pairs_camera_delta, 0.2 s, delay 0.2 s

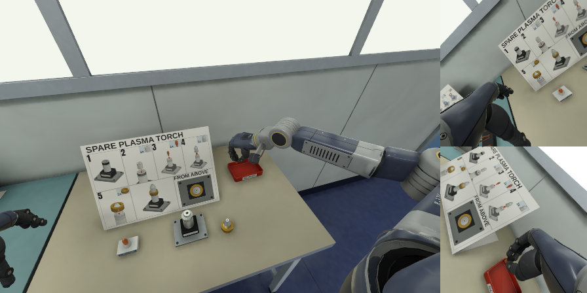R 64 44 672, -7 63 78, -79 -51 35, 6, tips 15 34 124, 24 55 125, 6 54 125, -10 43 56, -22 42 51. L -415 216 374, 0 78 63, 27 60 -75, 96, tips 15 12 123, 21 -106 124, 4 -106 125, -13 -107 122, -28 -104 102. Base. Camera 616, 0 -78 -63

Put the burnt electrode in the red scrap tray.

R: position x=+46 y=-10 z=+74 rotation rx=+3.9 ry=+4.9 rz=+5.0 grip=-6 thumb thumb_x=+1 thumb_y=+12 thumb_z=-3 index index_x=-2 index_y=-7 index_z=-3 middle middle_x=+0 middle_y=-4 middle_z=-2 ring ring_x=+0 ring_y=-1 ring_z=+0 little little_x=+1 little_y=+0 little_z=+0 | L: position x=+0 y=+1 z=+0 rotation rx=+0.1 ry=+0.0 rz=+0.0 | base forward=+0 left=+0 turn_left=+0.0
